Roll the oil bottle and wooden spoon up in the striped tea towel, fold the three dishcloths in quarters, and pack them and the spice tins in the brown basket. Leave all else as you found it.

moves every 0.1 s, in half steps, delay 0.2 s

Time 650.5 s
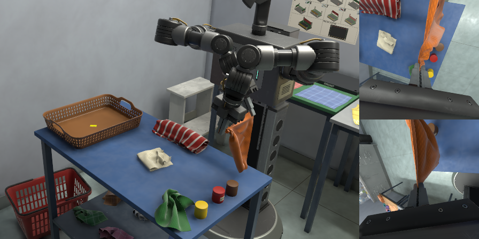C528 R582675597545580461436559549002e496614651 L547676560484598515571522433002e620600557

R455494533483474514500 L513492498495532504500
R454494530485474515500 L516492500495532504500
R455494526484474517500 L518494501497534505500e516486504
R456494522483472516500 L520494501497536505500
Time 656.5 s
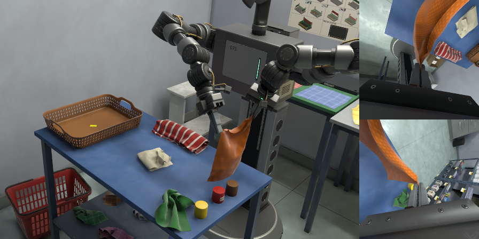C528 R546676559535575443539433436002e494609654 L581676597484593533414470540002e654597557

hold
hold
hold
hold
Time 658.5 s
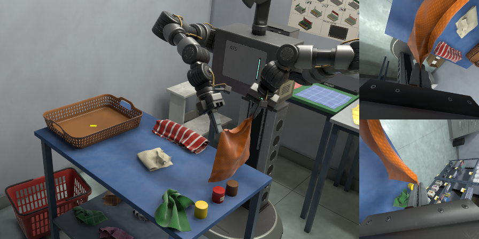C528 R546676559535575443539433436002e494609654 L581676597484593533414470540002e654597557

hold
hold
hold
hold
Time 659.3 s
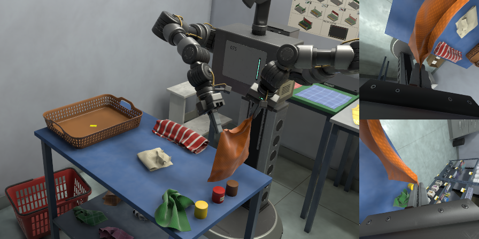C528 R546676559535575443539433436002e494609654 L581676597484593533414470540002e654597557

hold
hold
hold
R464528524504500502500 L465528527499500502500
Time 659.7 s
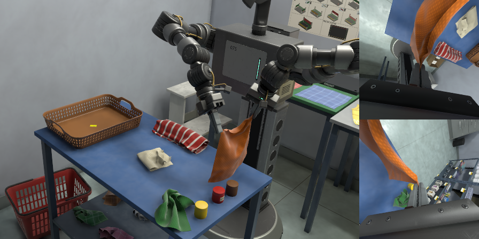C528 R546676559535575443539433436002e494609654 L581676597484593533414470540002e654597557

R428560550508500506500 L430560553498500504500
R407582559510500507500 L412580566e359518488
R406590561512500507500 L411588568498500504500e353532494
R423594559512500507500 L425592564e358550499
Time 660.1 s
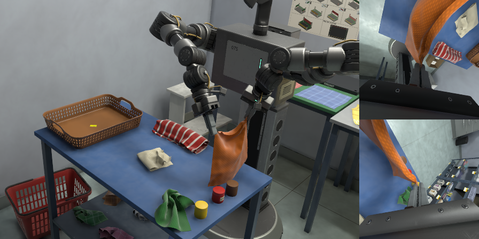C528 R540682564533577445541436435002e489611657 L575682602483593533414470541002e642598555

R441590555511500508500 L440592556499498506500e372562506
R453586550510500510500 L451588549e393564509
R457580543511500508500 L457582543e410566511
R464570533511500508500 L464572533498500504500e431560510
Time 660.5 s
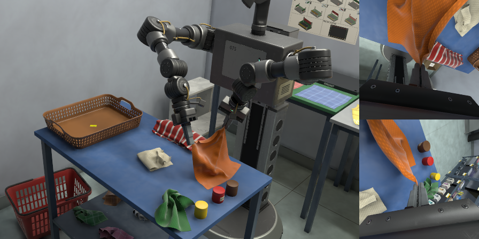C528 R522701577529583451543444430002e479619663 L558701615481593532414469541002e612607555

R473560524511500508500 L472562526497500505500
R484546517511500508500 L483546518
R492532511510500507500 L492532511498498504500
R495516504506500506500 L497518505
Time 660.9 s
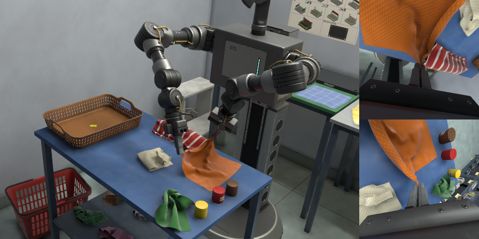C528 R514717584524588458547452426002e476625664 L550717623479593531415467541002e596620558

hold
hold
hold
hold
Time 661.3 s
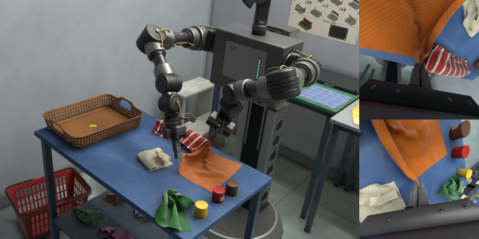C528 R513721586520591463549458424002e478626662 L549721624477593530415466540002e593625558

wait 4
R486500509503502499500 L496498503500502500500
R473500517504504500500 L493498505499504502500
R465498522506506501500 L492500507
R465498522506506501500 L492500507499502502500
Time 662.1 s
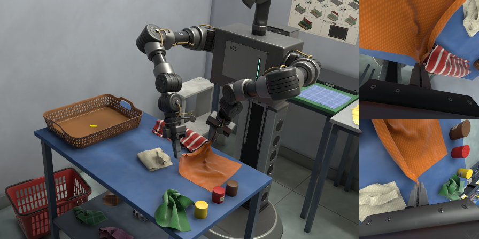C528 R512721586520591463548458423002e478626662 L549721624478593530415466541002e593625559

R468498521504504500500 L493498505500504500500
R472500519504504500500 L494498503500504500500
R482500513
L499500502
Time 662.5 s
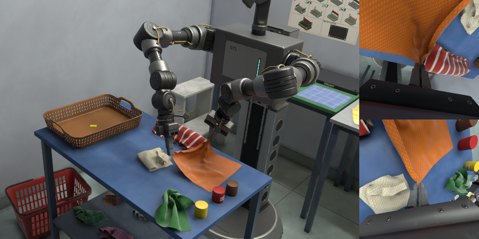C528 R505721591519592466545461420002e475625666 L547721626478593530416466543002e591625560

R500500500502500501500
hold
hold
hold
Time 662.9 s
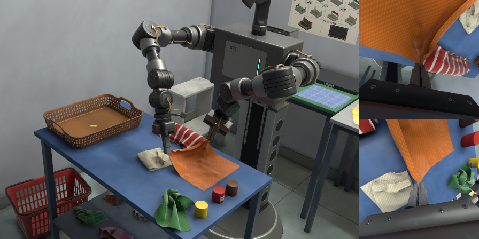C528 R502721592518593467544463418002e474624667 L547721626478593530417466544002e591625560

R514496487 L509496496501500503500
R529492472502498501500 L522492489500500504500
R537490465504498502500 L526490485502500505500
R538488464504498502500 L526492485502500505500
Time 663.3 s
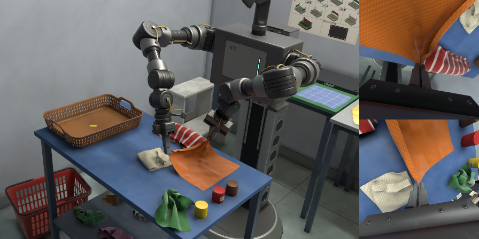C528 R503721591518593467544463418002e475624666 L547721626477593530417465544002e592625559

R534490466502498501500 L525492486
R531490467502498501500 L525492486500498504500
R533494468502498501500 L526496482e542496482
R538498464500496500500 L531500476500500504500e545500483
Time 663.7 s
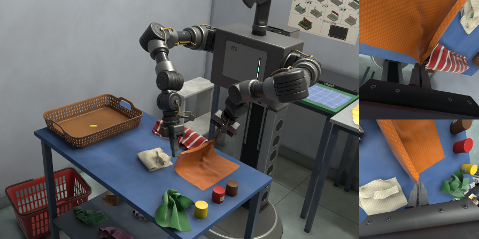C528 R511719584518594470546465418002e483624658 L553719622474591531418462543002e599624555

R540502463 L533500472500500504500
R540502464499498502500 L533500472500500504500
R539502466499498502500 L532502474500500504500
R536500467499498502500 L530502478500498504500
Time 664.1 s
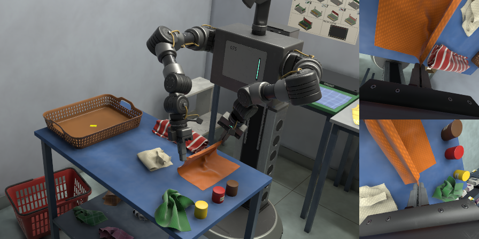C528 R519718576518594471548465419002e491625652 L559718618471591530419459543002e610625551

R523500478 L519502485
L507500495
hold
hold
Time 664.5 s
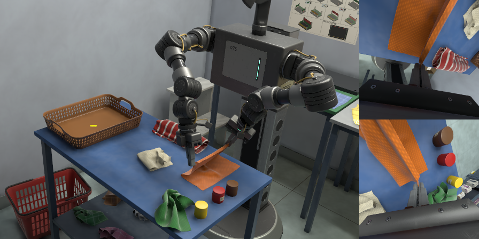C528 R526718569518594471549466420002e499627646 L565719613468590530420457542002e621627548

hold
R503500499500498500500
hold
hold
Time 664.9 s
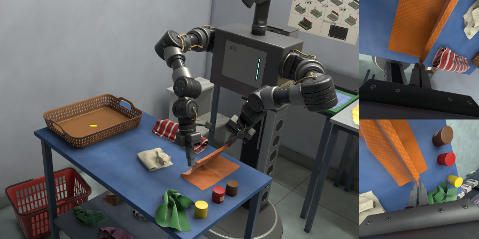C528 R526718570518594470549466420002e499627646 L565719613468590530420457542002e621627548

hold
Le506516497
Le515542492
Le521560491
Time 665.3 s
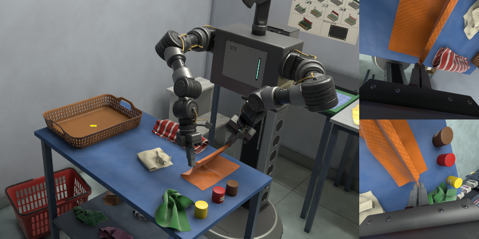C528 R526719569518594471550466420002e499627646 L565719613468590530420457542002e621627548

R500500500 Le520566493
Le516560495
Le515560497
Le511562501
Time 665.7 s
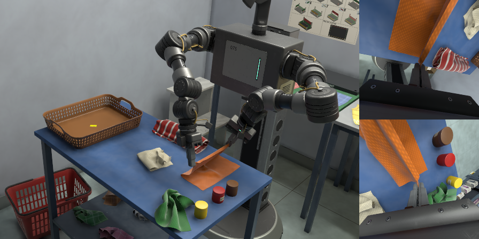C528 R526719569518594471550466420002e499627646 L565719613468590530420457542002e625638546

Le510566503
Le505566507
Le502558508
Le501562512
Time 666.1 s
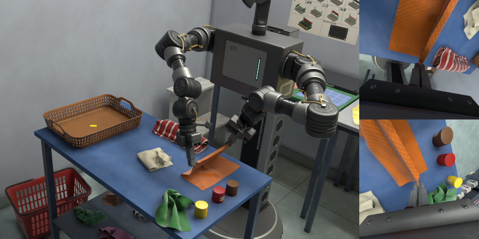C528 R526718569518594471550466420002e499627646 L565719613468590530420457542002e627651546

R504502497 L504504497500498500500e511554508
R516512488500498500500 L515514485504492500500e539524503
R527522480499496502500 L524520477508486498500e561504496
R530524478499496502500 L530522473510484499500e570504501
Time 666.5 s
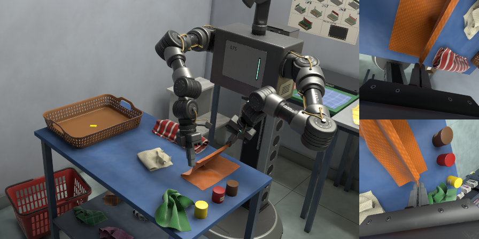C528 R526719569518594471550465420002e499627646 L566719613468590530420457541002e629664548

R527524478499496502500 L527524476508486498500
R520526484499496502500 L519526481505488498500
R514530487499496502500 L515528485504492497500
R511528488499496502500 L513530489503494499500
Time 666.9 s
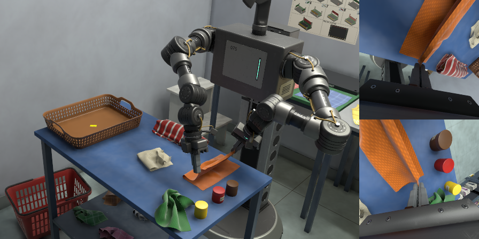C528 R532724565518594471552466422002e506632642 L571724607466588532415456530002e642666548

R512528491499496502500 L513528489501494498500
R508524493 L508524493
R504520497 L501518498500500500500e509538514
R501516498 L496514503e504586534
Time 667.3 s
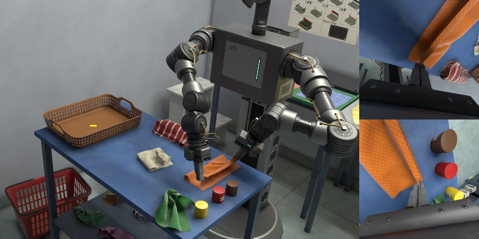C528 R535730562518594471555466424002e512638640 L574730604466588532413457525002e649669550

R500516500 L503514499e506608548
L506512497500498500500e502572538
R500502500 Le501526514
L500500500498498499500
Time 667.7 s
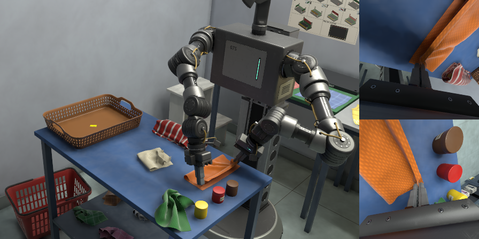C528 R535734561518594471555466424002e513641639 L574733604466588533413457525002e651684556

hold
hold
hold
hold
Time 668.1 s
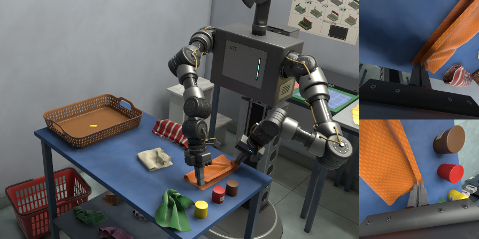C528 R535734561518594471555466424002e513641639 L575734604466588532413458524002e651687558

hold
hold
R498498499500500500512 L497500501503500499512
Le502494496
R498500499 L497500501
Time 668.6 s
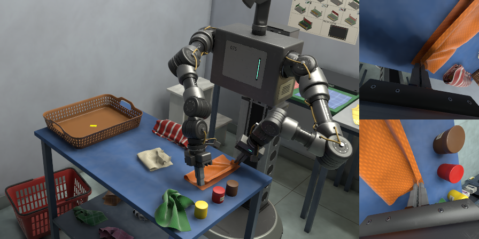C528 R535734561518594471555466424002e513641639 L575734604466588532413458524002e651687558

L499500502
hold
R502498501497498501500 L502500501500498500500
R508498493492494498500 L508498493503494499500e518488496
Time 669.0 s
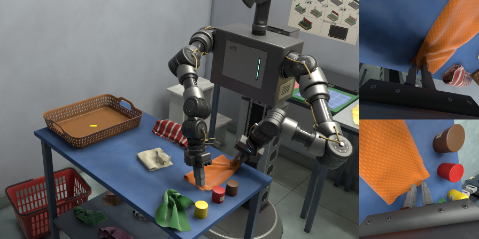C528 R535734561518594471555466424014e513642639 L575734604466588533412458523014e651687558

R514498487485490494500 L515496485504490497500e527476492
R517500484483488493500 L519496481505488496500e530472491
R517496484483486493500 L518492483506486494500e525472491
R513478493488484498500 L515478481503484490500e511460483
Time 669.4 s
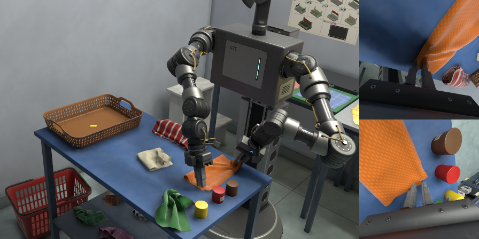C528 R537734560521592466558461428014e511642640 L576734602466588533411458519014e654684557

R507460504495484502500 L515462481502482488500e499446477
R505448507496484503500 L512452482500480487500e494440474
R506448510498482504500 L512450482500478487500e488436475
R503446520499478506500 L508446477500476484500e482426474
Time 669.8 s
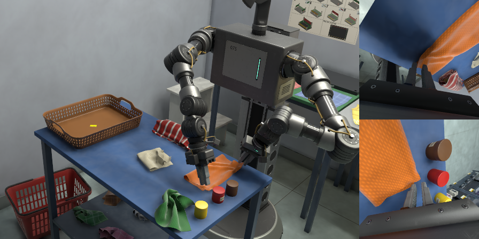C528 R539730558526588461564454439014e509638641 L580730598467589531407464507014e656675553

R501446532501474510500 L503442474500476484500e475414475
R498446538502472513500 L501440473498476483500e470414479
R497446539501472514500 L501438473498474483500e470412484
R499446540502472513500 L501438473498474483500e475410487
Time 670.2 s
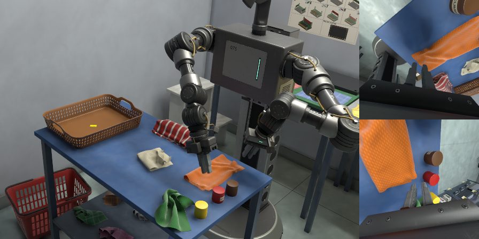C528 R540718562528589465575457451014e509624642 L581718593472593526404474491014e653660548

R501452537503474511500e538426514 L502442476497476485500e480418494
R499468522501484507500e528452508 L501462485499484490500e488448498
hold
hold
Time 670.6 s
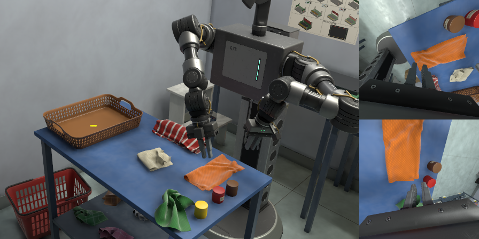C528 R540707570526592471588465467014e515607645 L582705587480596519405485473014e648641546

hold
hold
hold
R501500512508518498526e489502503 L496484478496500500500e508474502
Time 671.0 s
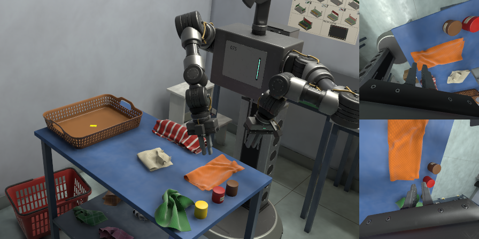C528 R540706571525593472589466469014e516604646 L582703587481596518405487470014e648639546

R500502521514534494500e477506506 L493468453492500502500e518448505
R502504526517542493500e469510506 L491460445492500502500e523442508
R502504526517542493500e469514506 L490462447494498503500e520446509
R502504526517540493500e478510504 L493462446494498503500e521450511
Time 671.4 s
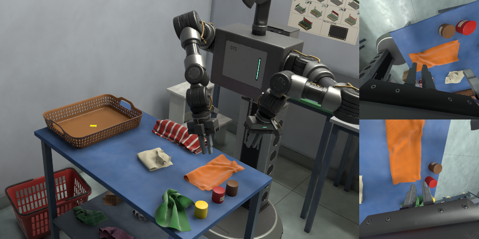C528 R540706573524594474584467456023e514605646 L581700582480597516406485471014e650633546

R500504525516540495500 L492460443494500503500e518446512
R503504524514540494500 L494462444494500503500e516450513
R502504526514542494500e482512504 L491462445494498503500e514450512
R500504525515542497500e481514501 L493462446494498503500e509452516
